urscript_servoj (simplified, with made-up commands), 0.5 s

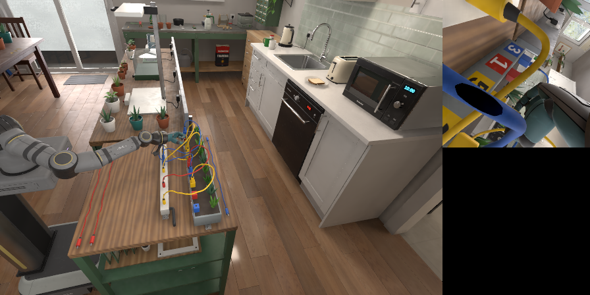R joints 38 110 95 73 -163 20 -23, 751 57 910, 89 -34 -31, 36 93 3, 2, tips 14 29 90, 15 48 92, 6 38 53. Torso joints 562. Base. Camera 665 -833 1595, 22 75 -63, 97 -24 6
servoj([0.6701, 1.9223, 1.6580, 1.2674, -2.8477, 0.3501, -0.4015])
rq_move(250)
set_thumb([0.014, 0.029, 0.090])
set_index([0.015, 0.048, 0.092])
set_middle([0.006, 0.038, 0.053])
set_torso([0.562])
set_base([0.000, 0.000, 0.0000])

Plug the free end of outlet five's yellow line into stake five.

servoj([0.6570, 1.9834, 1.6940, 1.2292, -2.8573, 0.3255, -0.4651])
rq_move(255)
set_thumb([0.018, 0.052, 0.076])
set_index([0.020, 0.026, 0.075])
set_middle([0.005, 0.037, 0.053])
set_base([0.000, 0.000, 0.0001])
